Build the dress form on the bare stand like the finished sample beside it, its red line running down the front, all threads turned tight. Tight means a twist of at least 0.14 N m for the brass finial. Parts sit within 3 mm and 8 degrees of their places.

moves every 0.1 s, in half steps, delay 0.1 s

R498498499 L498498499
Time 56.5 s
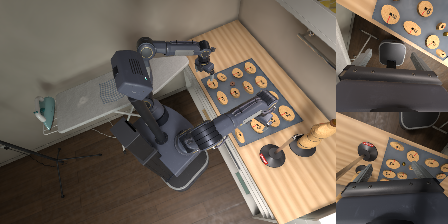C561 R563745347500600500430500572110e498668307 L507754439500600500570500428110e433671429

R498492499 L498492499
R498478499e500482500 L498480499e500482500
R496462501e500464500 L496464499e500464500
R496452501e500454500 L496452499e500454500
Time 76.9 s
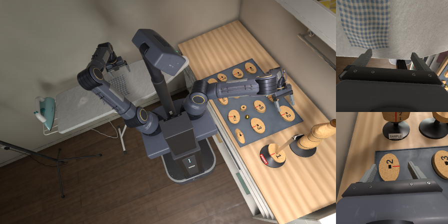C561 R631798391527564429407499464087e577713383 L367743454500600500595500532110e374658380

hold
hold
hold
hold
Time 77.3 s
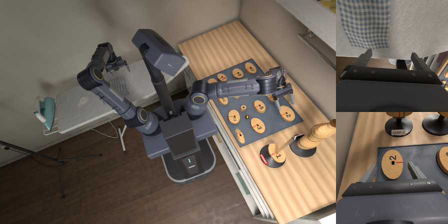C561 R632800394528564429407499463087e578715385 L366743454500600500595500532110e374658380

R499498497
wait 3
R502508487
R508520474500502500500
R510534463500504500500
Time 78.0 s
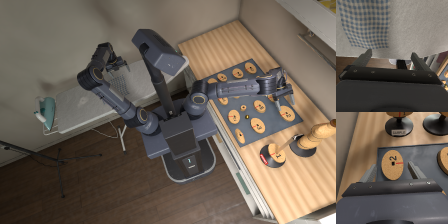C561 R633801392528564429407500463087e578716385 L366743454500600500595500532110e374658380

R509540465501504498500
R506540473
R504532483
R502518494
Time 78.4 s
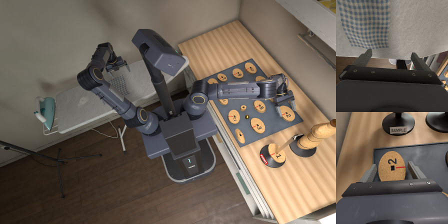C561 R635809386526564428406500466087e579721383 L367743454500600500595500532110e374658380

hold
hold
R498498499500500500483
R498498499
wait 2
